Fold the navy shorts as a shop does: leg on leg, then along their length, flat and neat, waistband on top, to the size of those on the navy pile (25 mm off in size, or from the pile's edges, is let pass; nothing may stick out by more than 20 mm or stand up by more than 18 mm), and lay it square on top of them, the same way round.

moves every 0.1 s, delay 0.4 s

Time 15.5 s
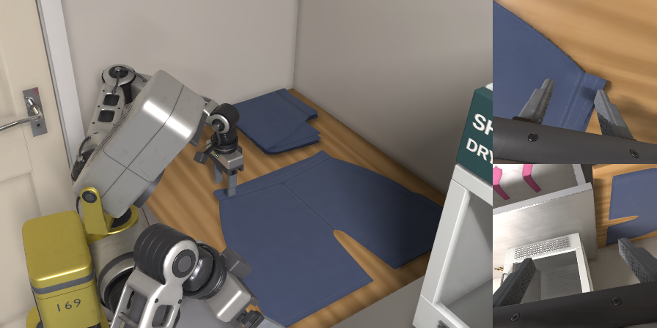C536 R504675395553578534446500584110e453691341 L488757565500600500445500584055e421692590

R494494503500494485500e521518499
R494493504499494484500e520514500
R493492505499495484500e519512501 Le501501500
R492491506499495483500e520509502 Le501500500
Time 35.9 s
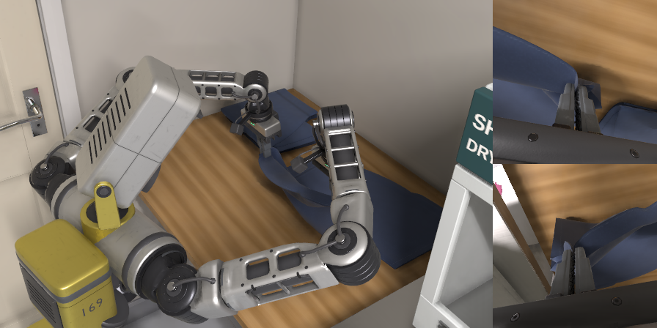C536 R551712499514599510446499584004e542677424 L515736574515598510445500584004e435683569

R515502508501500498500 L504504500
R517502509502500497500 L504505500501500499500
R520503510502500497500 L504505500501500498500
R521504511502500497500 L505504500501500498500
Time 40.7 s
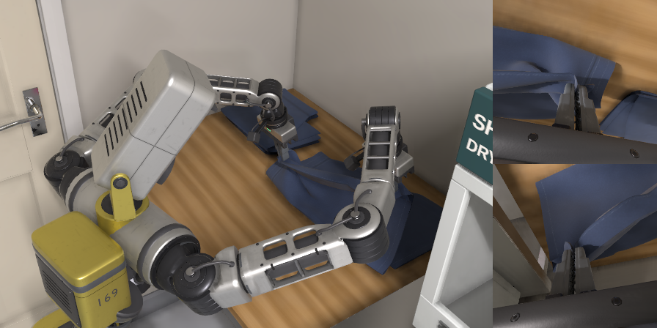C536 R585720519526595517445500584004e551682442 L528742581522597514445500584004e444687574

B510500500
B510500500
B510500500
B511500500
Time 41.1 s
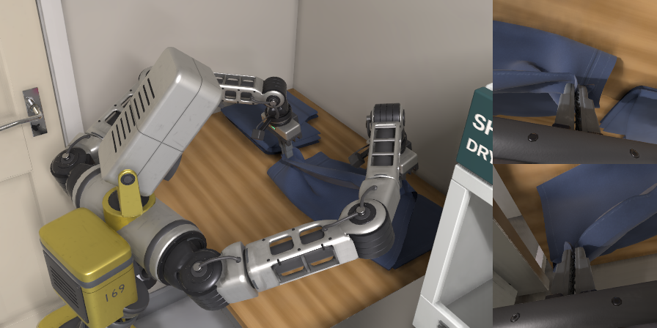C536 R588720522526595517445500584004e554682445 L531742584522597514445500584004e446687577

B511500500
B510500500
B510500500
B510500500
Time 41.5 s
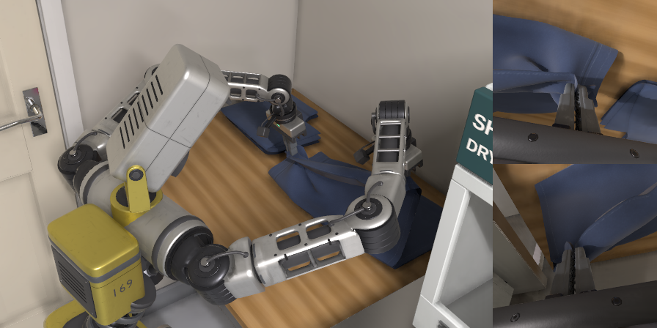C536 R591720525526595517445500584004e557682448 L534742587522597514445500584004e450687580

B510500500
B510500500
B509500500
B508500500
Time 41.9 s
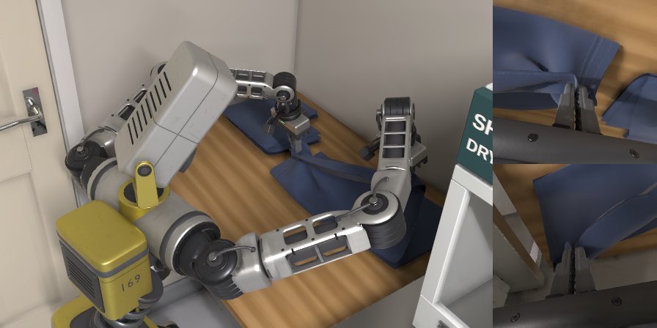C536 R594720528526595517445500584004e560682451 L537742590522597514445500584004e453687584

B508500500
B507500500
B506500500
B506500500
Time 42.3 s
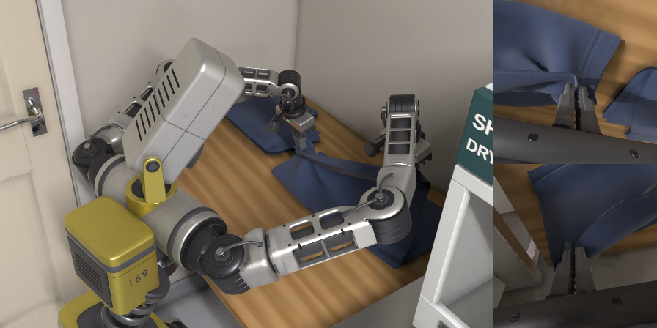C536 R598720531526595517445500584004e563682454 L541742593522597514445500584004e456687587

B505500500
B504500500
B503500500
B503500500
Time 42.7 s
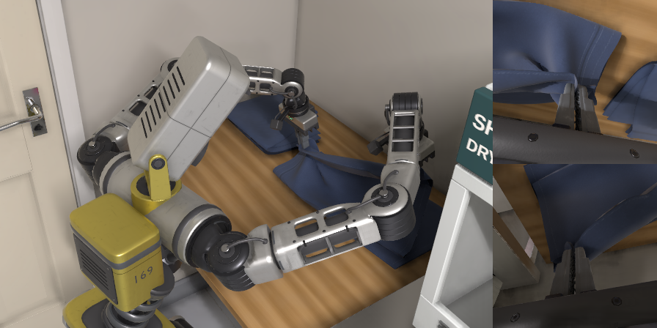C536 R600720533526595517445500584004e565682456 L543742595522597514445500584004e458687589

hold
hold
hold
hold
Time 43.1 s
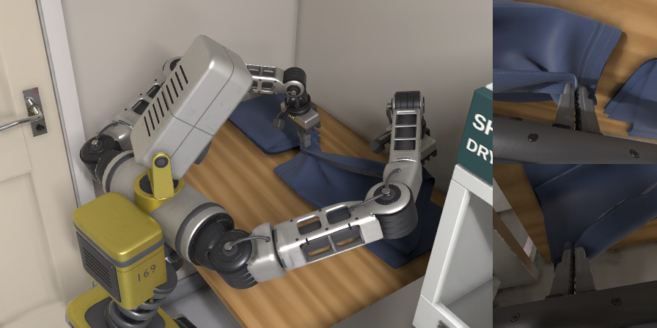C536 R601720535526595517445500584004e567682457 L544742596522597514445500584004e460687590

hold
hold
hold
hold
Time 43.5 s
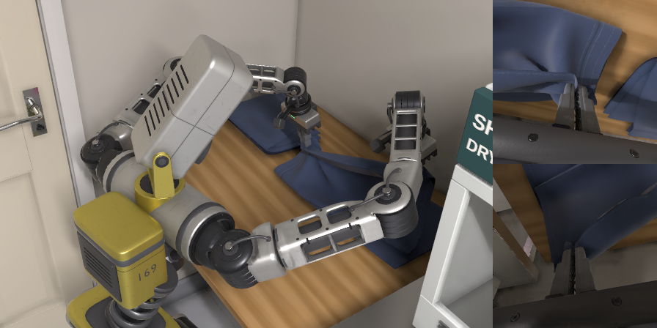C536 R601720535526595517445500584004e567682458 L544742597522597514445500584004e460687590

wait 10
R498497498499500501500 L499499498499500501500
R495494495498500503500 L498498497499500502500
R493492493497500504500 L498498496499500503500
R492492492497500505500 L498498496498500503500
R491492492497500506500 L497499495497500504500
R490494491496500506500 L497499495497500504500
R489496489495500506500 L497499495498500504500
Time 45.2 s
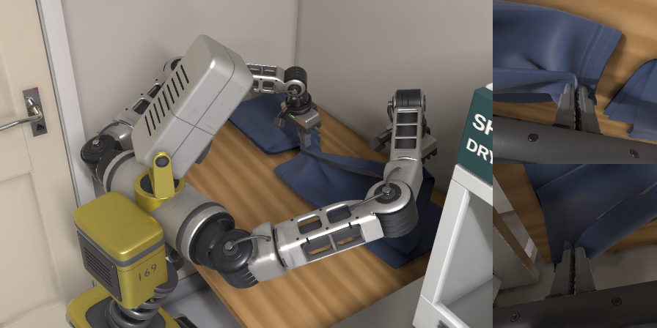C536 R601719534524596516445500584004e567682458 L544742596521597513445501584004e460687590

R487499488495500506500 L496499494498500504500
R485500486496500507500 L495500494498500504500
R484501486496500507500 L495501494497500504500
R487501489496500507500 L496502495497500504500
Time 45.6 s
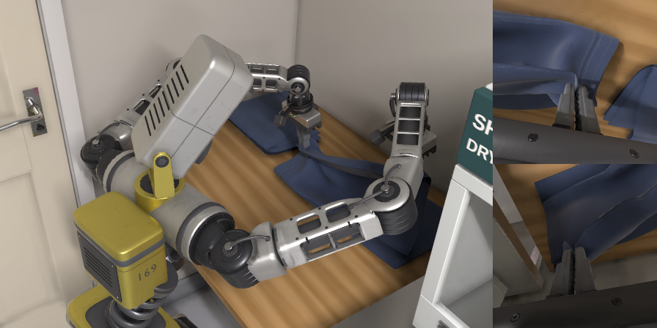C536 R597716531517598511446499584004e566680458 L543741594515598510445500584004e462687589

R492502493496500506500 L497503496498500504500
R497505497497500504500 L498503498498500503500
R499508499 L499503499499500502500
R500512500 L499504500
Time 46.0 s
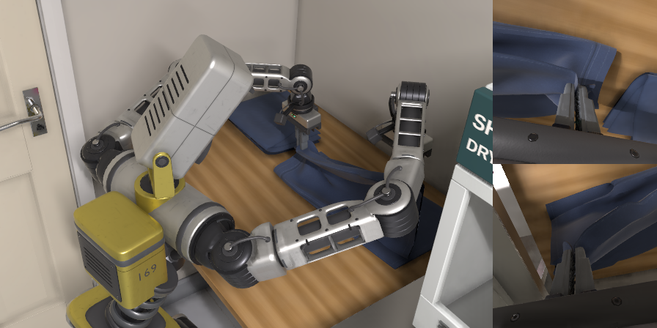C536 R590715524506600504446500584004e567680456 L541741591509599506445500584004e464687588

R501515500 L500504500500500501500
R501516501500500501500 L500504500
R501516501 L500504500
R500515500 L500504500499500500500
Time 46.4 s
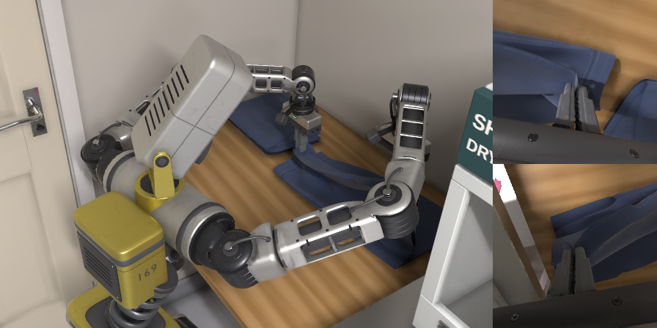C536 R588718523499600500446500584004e567681456 L540743590504600503445500584004e465688587

R500512500 L500503500
R501507500
hold
R500500500
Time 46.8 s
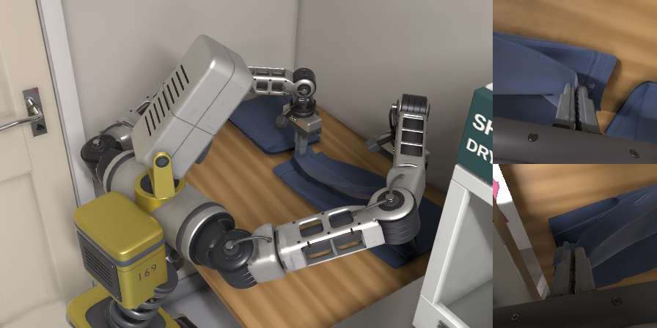C536 R588725523499600500446500584004e568684456 L540745590503600503445499584004e466689587

hold
hold
hold
hold
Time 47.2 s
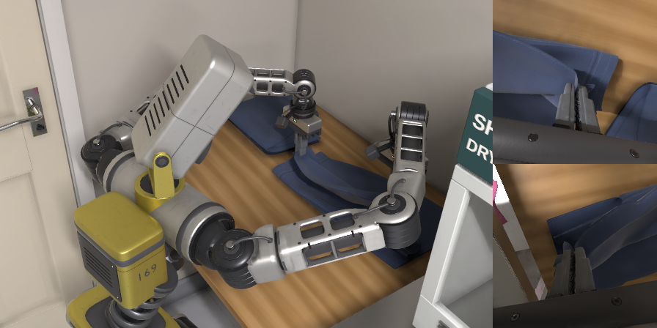C536 R588728523499600500446499584004e569686455 L540745590503600502445500584004e466690587

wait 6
R500495500499502500500 L500498500500497500500
R500490500499505500500 L500496500500494501500
R499487500500506500500 L499494500500492501500
R500486500500507500500e497490503 L499493500500491500500
R500485500499509500500 L500492500500490500500
R499485500499510500500 L499492499499489501500
R499485500500510500500 L499492498499488501500
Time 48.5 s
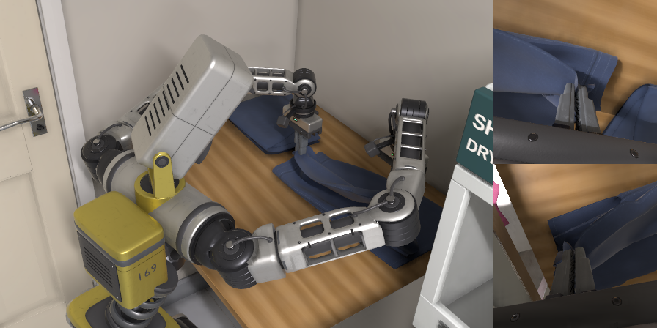C536 R588727523499600499448500585004e568685456 L540745590503600502443500582004e466689586

R499484501500510500500 L499492498500487500500
R499485501499510500500 L499492499500487500500
R499486501499511500500 L498493499499486501500
R499489500499512501500 L498494499499486501500
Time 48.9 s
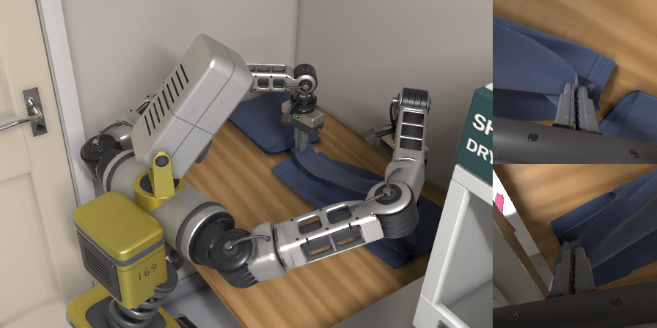C536 R588720523498600498460501592004e567681457 L539741590501600501430500571004e467687586

R498490500499512501500 L499494498499486501500
R497491500498513501500 L498494498499485501500
R497492499497514502500e494491506 L497495498500484502500
R495494498496513503500e493488505 L497496498500484502500
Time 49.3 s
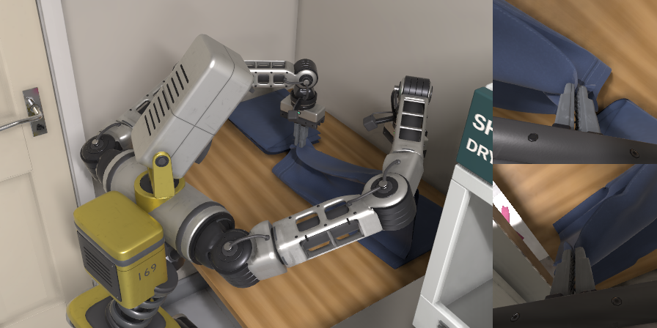C536 R588713523498600498475502597004e566678459 L539738589500600501417500556004e467686585

R494494497496513502500e493488504 L497496497500484502500
R493494496496513502500e493489502 L496496496499484502500
R492494495496513503500e495492501 L496497496499485502500
R492495495497512503500 L496497497500486502500
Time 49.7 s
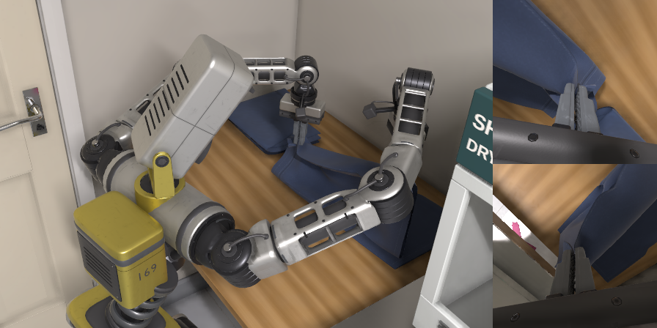C536 R586709523495600495495504600004e564675462 L538735589498600500406498535004e467684584

R492497495497511502500 L496498496500487502500
R492498495497511502500 L496499496500488502500
R492498496497510502500 L496499497500489502500
R494499496497508502500 L496499498499490501500
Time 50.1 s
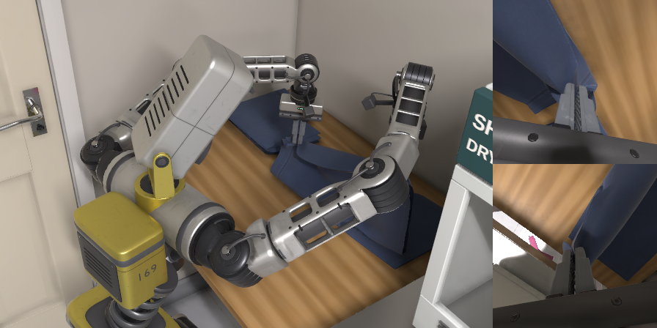C536 R584707522490599492512510599004e561671463 L536734587496600498401496515004e467683583

R495500496498507501500 L496499498499492501500
R497500498 L498500499500495501500
hold
L500500500
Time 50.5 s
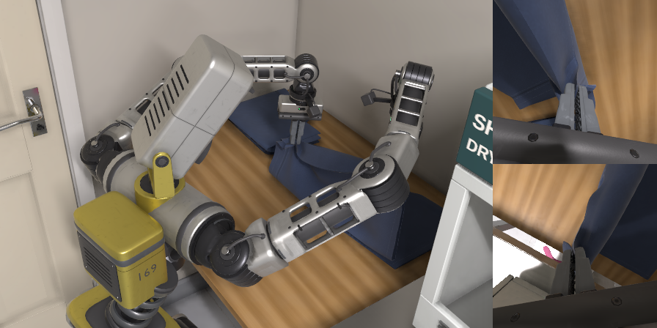C536 R580706520485598489528515595004e561670462 L535733585493600497400493496004e467682583

hold
hold
hold
hold
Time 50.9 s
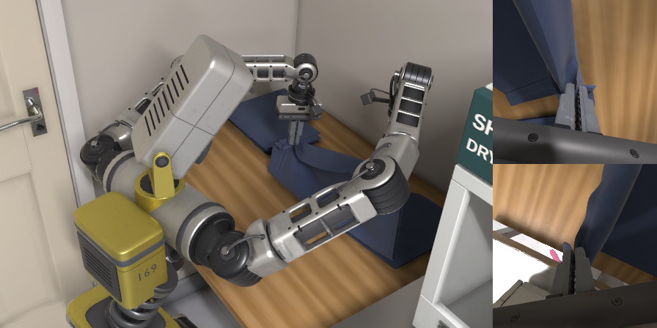C536 R578705519483598488535517592004e561670461 L534733585492600495401492486004e466682584

hold
hold
hold
hold
